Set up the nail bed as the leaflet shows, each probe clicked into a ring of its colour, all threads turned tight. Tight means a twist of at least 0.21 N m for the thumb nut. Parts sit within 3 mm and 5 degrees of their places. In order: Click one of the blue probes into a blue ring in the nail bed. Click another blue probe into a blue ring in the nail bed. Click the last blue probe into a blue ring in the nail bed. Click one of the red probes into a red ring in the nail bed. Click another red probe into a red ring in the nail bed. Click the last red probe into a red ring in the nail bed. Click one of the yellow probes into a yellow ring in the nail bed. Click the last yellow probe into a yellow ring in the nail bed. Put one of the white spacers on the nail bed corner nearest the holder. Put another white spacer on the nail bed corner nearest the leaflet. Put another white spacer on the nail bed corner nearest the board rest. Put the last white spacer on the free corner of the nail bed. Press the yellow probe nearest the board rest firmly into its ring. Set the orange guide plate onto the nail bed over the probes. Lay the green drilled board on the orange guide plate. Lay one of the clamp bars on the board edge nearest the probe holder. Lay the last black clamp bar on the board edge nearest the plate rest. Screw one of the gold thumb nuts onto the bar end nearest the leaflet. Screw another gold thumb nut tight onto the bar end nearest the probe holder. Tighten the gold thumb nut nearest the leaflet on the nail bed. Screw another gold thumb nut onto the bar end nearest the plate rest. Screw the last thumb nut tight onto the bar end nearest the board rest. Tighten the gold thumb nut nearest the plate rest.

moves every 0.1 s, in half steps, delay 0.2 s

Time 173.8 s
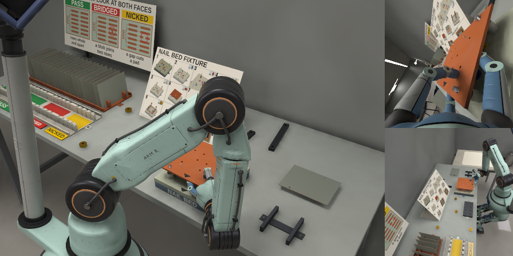C534 R503688468487501599499600499064t500514629i543530650m458531652e511602420

R500516502498500500500
R500516502492500499500
R500512502488500499500
R498506502492500497500
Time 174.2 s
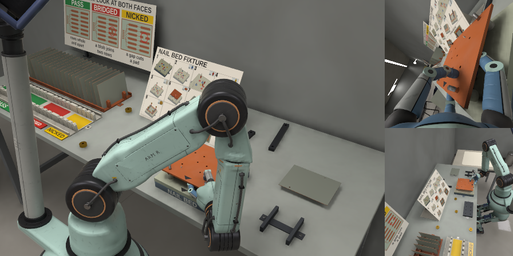C534 R503691468486503599499600497063t500514630i543530650m458531652e512604420

hold
hold
hold
Rt500484515i512507500m488507500
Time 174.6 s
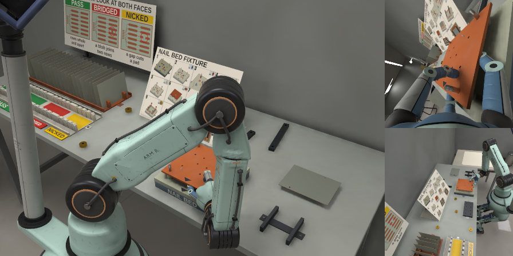C534 R503693468487508599501600492063t500514630i542530650m458531652e511602420

Rt500468520
Rt500474516i516508499m483509498
Rt500481505i521509495m473510491
R500500500498500502500t500483501i516506496m477508492
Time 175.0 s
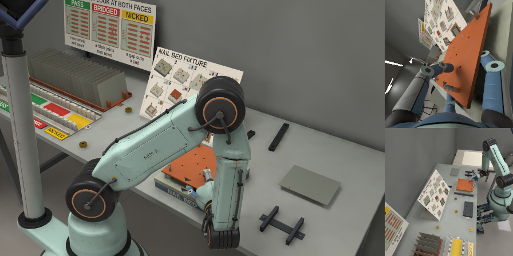C534 R503693468487507599501600493071t500495645i552535651m449537652e511602420

Rt500483500i514505496
Rt500479501i510505496m486506493
Rt500485501i510506496m489507494
Ri508508496m492508495
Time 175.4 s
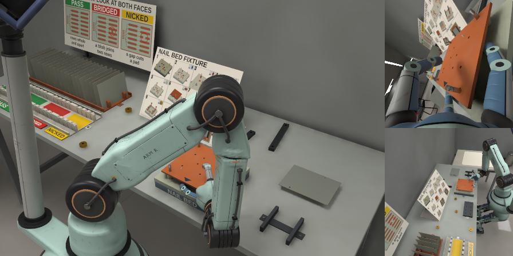C534 R503692468487508599500600492110t500474647i569539648m427542646e510601420

Ri506510496m499509498
Ri505513495m506509500
Ri504515494
R502506498i504508496m502503500
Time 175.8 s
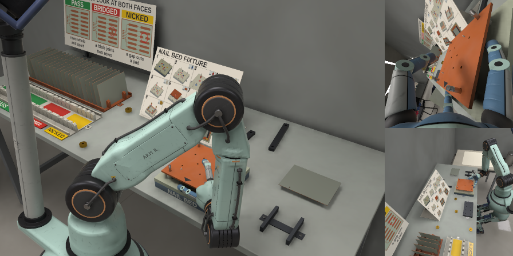C534 R503692468486508599500600492125t500461648i574540647m421543644e510601420

R503508488i500504499m500502500
R505504472t500499500i500499500m498500499
R507486457t500497501
R508466449t500495502
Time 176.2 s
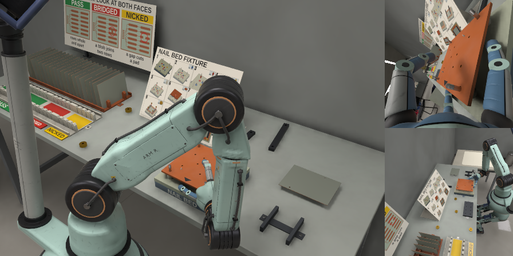C534 R503692467486508599500600492123t500461648i573540647m424542646e511602420

R504446464494500497500t500473503i499501500m502499501
R506436487484498496500t500469501i498501500m505498502
R522442505463494493500t500471498
R545458514443492491500t500481496m504499501
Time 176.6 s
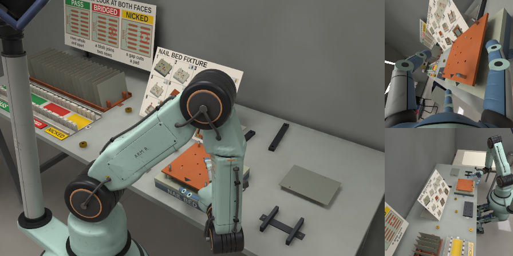C534 R505684458487511598501599489135t500446652i573540647m423543645e504594414

R568482519435490488500t500489496i499500500m502500500
R588500521435488486500
R600510525437484484500t500497499m501500500
R601514527440482482500
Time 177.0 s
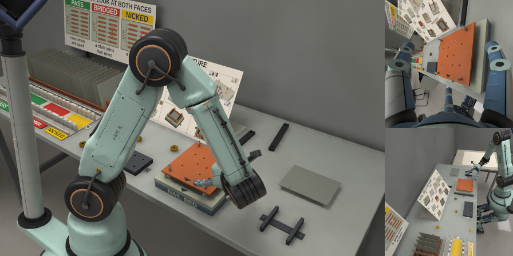C534 R516678461482551584510586450142t500420648i571541647m428541647e481576425

R601518527444478481500t500499500
R601520527448476479500
R603522527453474476500
R601522527459474477500
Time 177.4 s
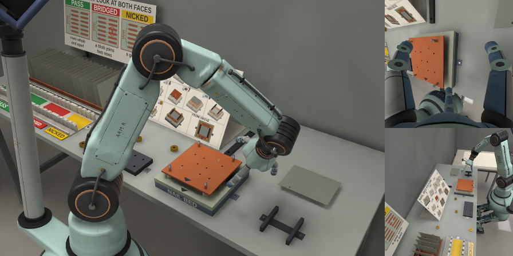C534 R538682466480584551530554421142t500418647i571541647m429541647e479576433

R599522527463470477500
R599524527467468478500
R598528524472466478500
R594530522476464481500
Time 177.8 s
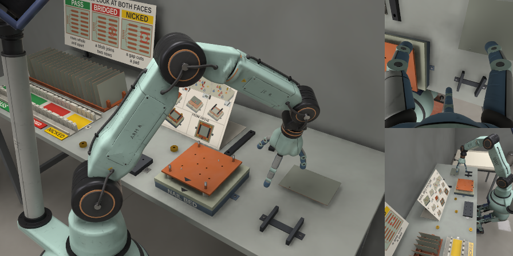C534 R560686471488597519554523419142t500418647i571541647m429541647e490585441

R582538518482464486500
R567544514489466489500
R535544506495478493500
R510538499498490498500
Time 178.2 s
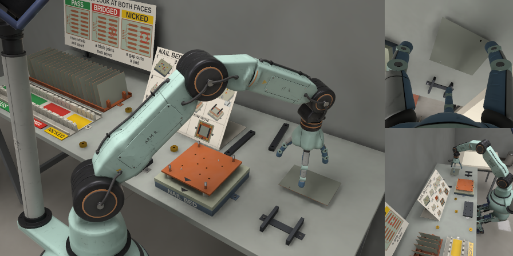C534 R580692475498600502574503433142t500418647i571541647m429541647e501598448

R498524498
R498510498
hold
hold
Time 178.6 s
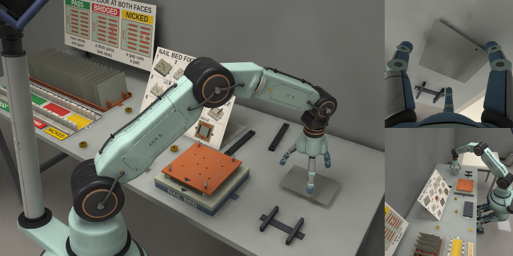C534 R582699475500600501579501439142t500418647i571541647m429541647e505604450

hold
R498512500
R498524502
R498534502500498500500
R498536502
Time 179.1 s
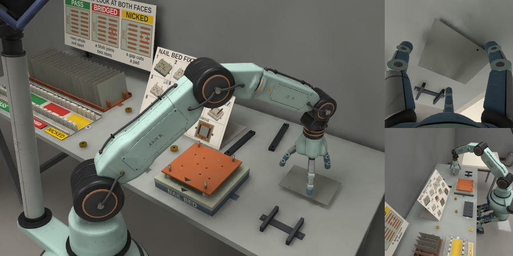C534 R582700475500600501579501439142t500418647i571541647m429541647e506604450

R498534500
R498526500
R500512500
R500504500
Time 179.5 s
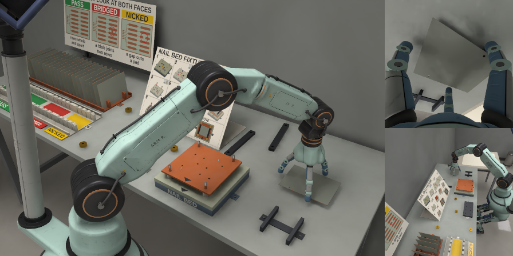C534 R582707475500600501580501439142t500418647i571541647m429541647e507607451

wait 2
Rt500505500i496498500m504497500
hold
Rm504498500
Rt500503500i497498500m504498500
Rt500503500i501501500m500501500
Ri501501500
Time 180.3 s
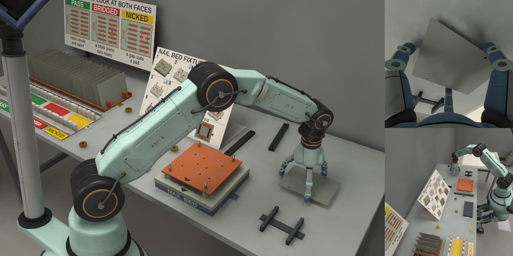C534 R582709475500600501580501439137t500424647i567538647m433538647e508607451

Rt500503499m499501500
hold
Rt500503500
hold
Rt500502500
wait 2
Rt500501500
Rt500499500
Rt500500501i495497502m505497502
Rt500501500i496498500m504498500
Rm504498500
Ri501501499m499501499
Rt500497500i499500500m502500500
Rt500501501i492496502m508496502
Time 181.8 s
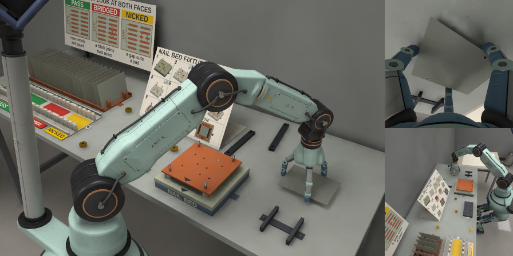C534 R582709475500600501580501439132t500431647i567538646m434538646e508607451

Rt500506502i485492504m515492504
Rt500511502i482490504m518490504
hold
R500498500i483493504m517493503
R500486500
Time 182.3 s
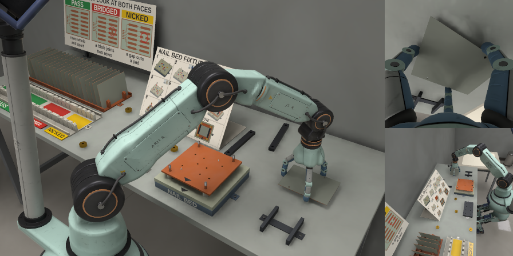C534 R582709475500600501580501439129t500432648i566536647m435535647e508607451

R500468500i482494504m517494503
R500440500t500507501
R494418501
R467418504
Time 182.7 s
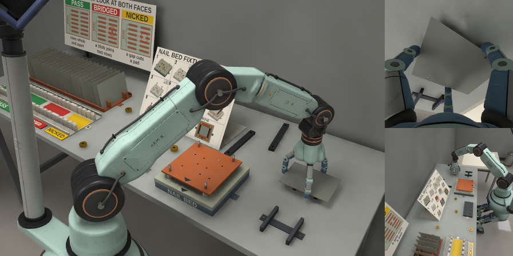C534 R582704476500600501580501439128t500433648i566536647m435535647e507606451

R438430508
R414452511
R402478514
R393492515i482495503m518495503
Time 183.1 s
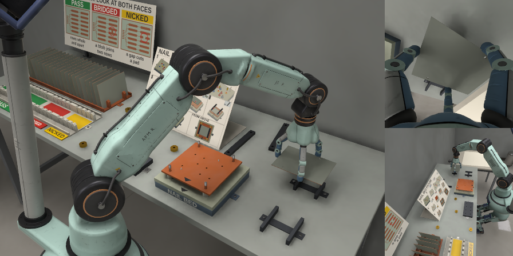C534 R573687477501600501580500439128t500433648i566536647m435535647e498595449

R391496517
R391498515
R393498515
R395498515
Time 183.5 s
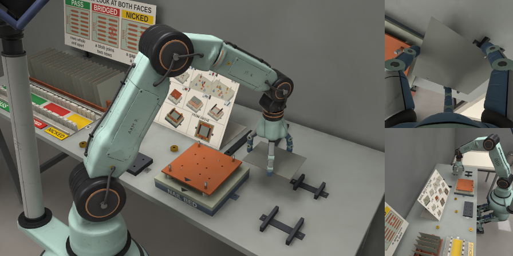C534 R550686480501600501580500439128t500433648i566536647m436535647e482582448

R393498515
R395498515
R395498515
R396500513i481495503m518496503
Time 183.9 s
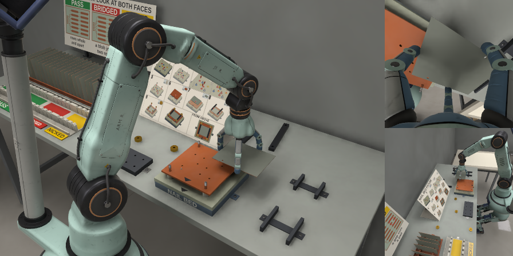C534 R526685484501600501579500439128t500433648i566536647m436535647e467574446

R398502513
R410510513500502502500
R430520511i481495503
R461526507
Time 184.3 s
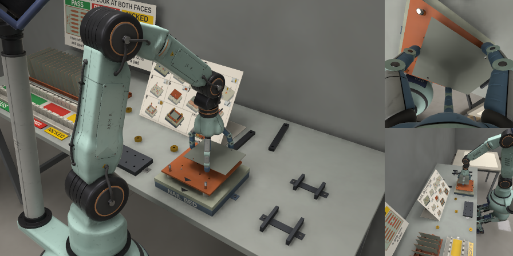C534 R504686487501600501579500439128t500433648i566536647m436536647e455569440

R488524502
R500514500i481495503
hold
R500500500t500505500
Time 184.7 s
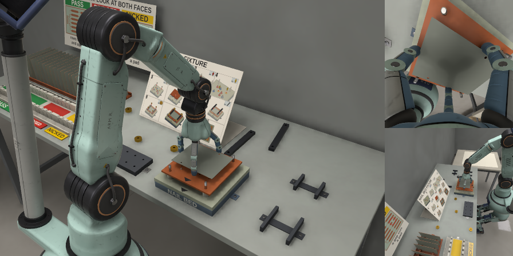C534 R497691488500600500579500439128t500433648i566537647m436536647e453569440

Rm519496503
hold
Rt500505501i481496504
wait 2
R498506498500498500500
R497512494
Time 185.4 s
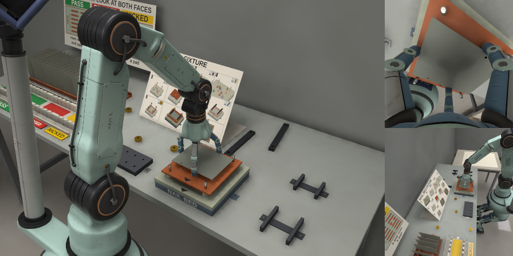C534 R497691488500600501579501439128t500433648i566537647m436537647e454569441

R499514496
R498512498
R500506500
R500502500
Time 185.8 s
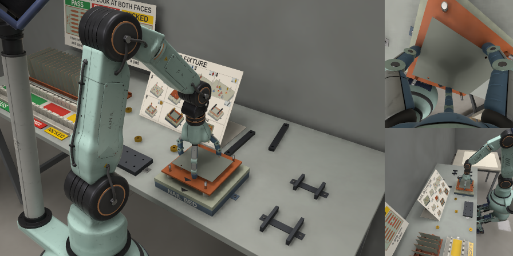C534 R496693487500600501580501439128t500434648i566537647m436537647e454569441

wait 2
Rt500502500i490498502m509498502
Rt500499500i500500501m500500501
Rt500498500i502501500m498501500
Rt500496500i503502500m497502500
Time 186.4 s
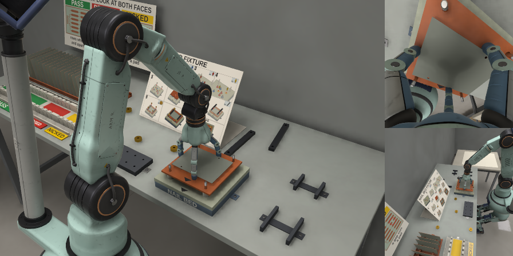C534 R496694487500600501579501439129t500434648i566537647m436537647e455569442

Rt500489500i503502500m495503500
Rt500486499i502502500
hold
Rt500493498
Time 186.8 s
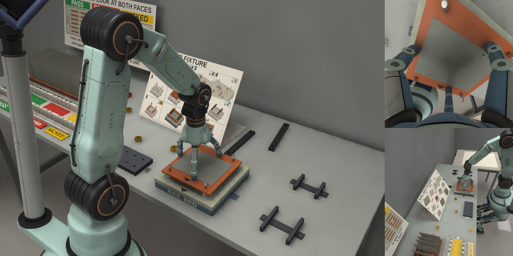C534 R496694487500600501580501439138t500428648i570540647m432539647e455569442

Rt500499500
hold
Rt500501500
hold
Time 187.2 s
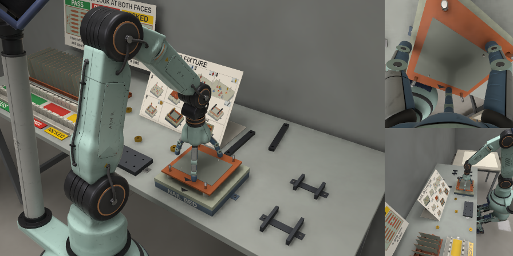C534 R496694487500600501580501439142t500417647i571541647m429541647e455569442

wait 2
R500496500
R500492500
R500478500
R500458500
R500450498
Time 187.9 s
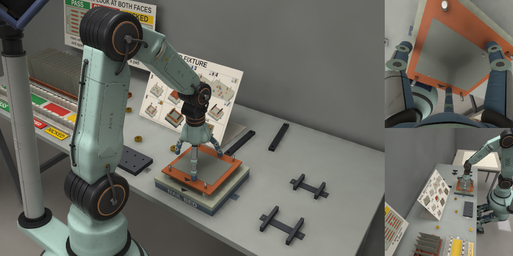C534 R496693487500600501580500439142t500418647i571541647m429541647e454569441

R500458500
R500474500
R500490500
hold
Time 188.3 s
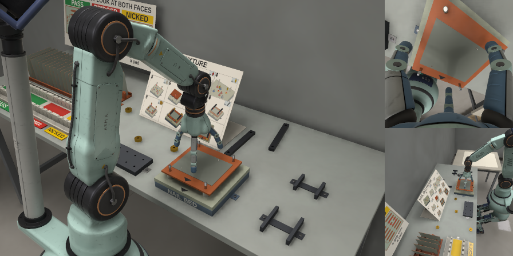C534 R496684487500600501580501439142t500418647i571541647m429541647e450567437

hold
hold
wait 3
R500486500t500512500i490494500m510494500
R506470503
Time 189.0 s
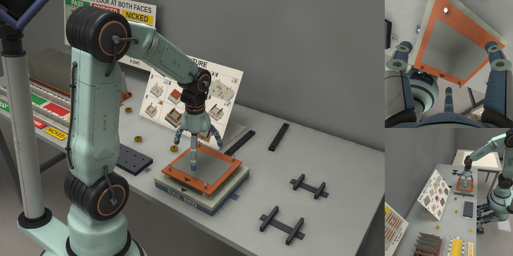C534 R496683487500600501580501439142t500418647i571541647m429541647e449567436

R527454509500500502500t500511500i491495499m509495499
R552450519t500507500i492496499m508496499
R577476528502500502500t500506500i491495500m509495500
R595508534502502502500t500505500i490494500m510495500
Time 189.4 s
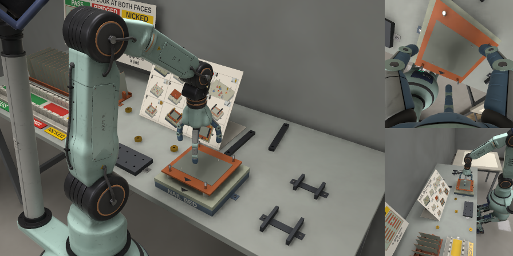C534 R499677488499600501580501439125t500429647i561535647m439535647e449567435

R600530535502502502500t500506500i490494500m510494500
R597538534502500502500t500507500i490494500m509495500
R596540536502500502500t500508500i490494500m510494500
R596542542t500508500i490494500m510494500
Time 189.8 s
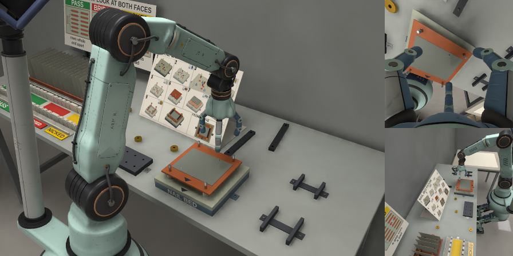C534 R517676495497600502579504439104t500436647i550529647m449529647e461572445

R586542551502502500500t500508500i490494500m510494500
R579542560504502500500t500508500i490494500m510494500
R567542573t500508500i489494500m511494500
R552542585504500500500t500511500i494497500m509495500
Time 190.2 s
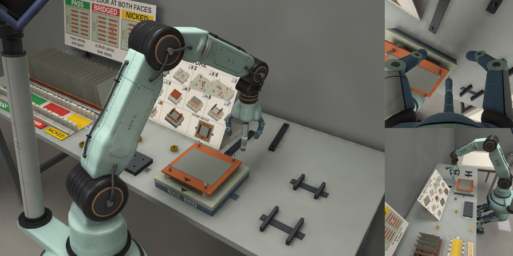C534 R538685504495600502579506438080t500446647i539522647m461523647e478583456

R530540598t500512500i495497500m505497500
R511538602502502500500t500512500i497498500m503498500
R503542591502502500500t500501499i497498499m503498499
R501546573504500500500t500504499i492495498m508495498
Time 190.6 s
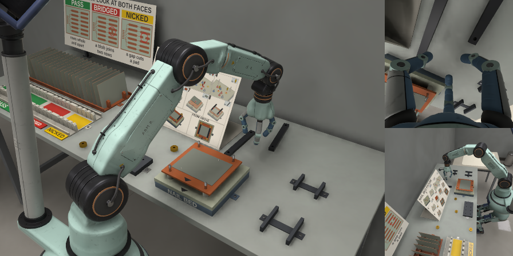C534 R549693521493600504578508438057t500458647i530517647m471517647e490600467

R499542542504500500500t500503499i498499499m503499499
R498534516t500509499i494497498m506497498
R500518502t500503500i503502501m496502501
R500506500t500501500i499500500m500499500
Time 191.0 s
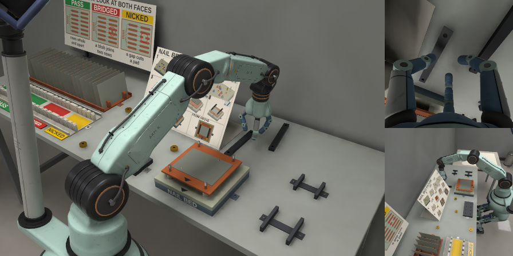C534 R550703536492600505578509438045t500464646i524514646m476514646e494613476

Rt500500501i504502502m495502502
Rm497502501
hold
Ri501501500m499501500
hold
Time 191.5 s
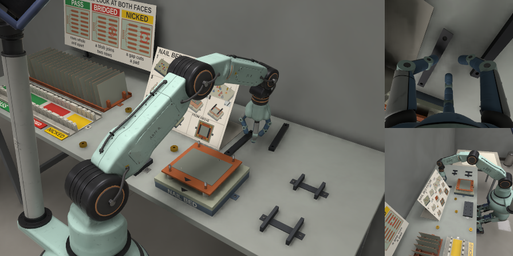C534 R550705537492600506578510438045t500468647i526515647m474515647e495614477

hold
R491504507
R480508514
R475514519
R476518517
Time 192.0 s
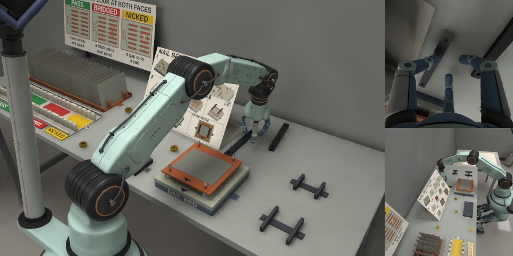C534 R548705538492600506578510438047t500469647i527516647m473516647e494614477

R485522510
R493522505
R498514502
hold
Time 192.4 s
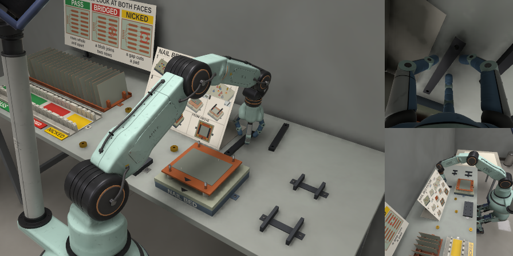C534 R544710541492600506578509438047t500469647i527516647m473516647e493615479

R500502500
hold
Rt500505500i496497500m504498500
hold
Rt500505500m504498500
Rt500505500i496498500m504497500
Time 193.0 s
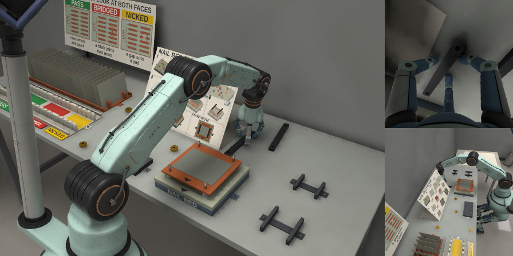C534 R544710541492600506578509438043t500471647i526515647m474515647e493615479

Rt500505500i496498500m504497500
Rt500505500i496498500m504498500
Rt500501500i496498500m504498500
Ri496497500m500500499
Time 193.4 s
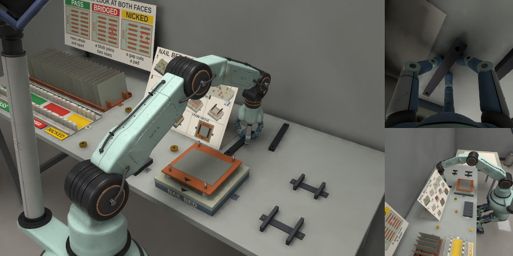C534 R544710541492600506578510438033t500477647i522513647m478512647e493615479

Ri495497500
Ri495497500m499500500
Ri495497499
Rt500505498i496497498m503498499
Rt500510496i492494495m509495496
Rt500514495i487492493m513492494
R500500500t500513495i488491493
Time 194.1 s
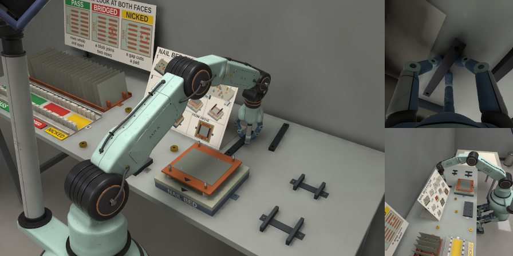C534 R544710541493600506578510438030t500476647i517511647m479512646e493615479

R504490497m507493496
R509478493i491491495m507493496
R518464486
R527458481
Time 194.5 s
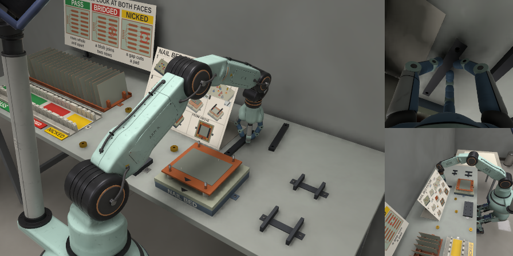C534 R545709540492600506578510438022t500478647i512511645m485511644e493615479

R524464483
R518474486
R509488493
R504496499i494490496
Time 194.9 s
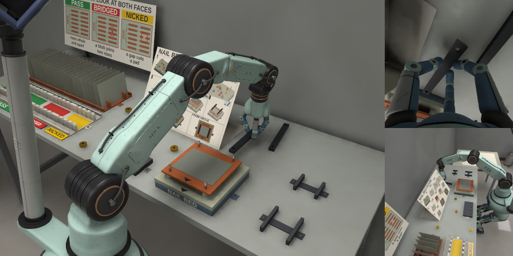C534 R549702537492600506578510438021t500478647i511511645m486511644e494613476

hold
hold
hold
hold
hold
